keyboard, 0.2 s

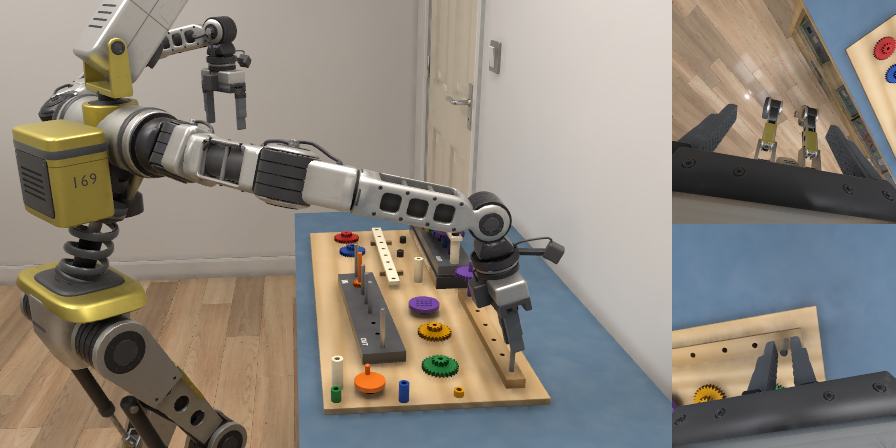R 264 528 966, 26 97 3, 11 0 -99, 18. L -267 320 1670, 0 100 0, 70 0 -71, 110. Base. Camera 610, 0 33 94, 100 1 0

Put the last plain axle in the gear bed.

R> f2
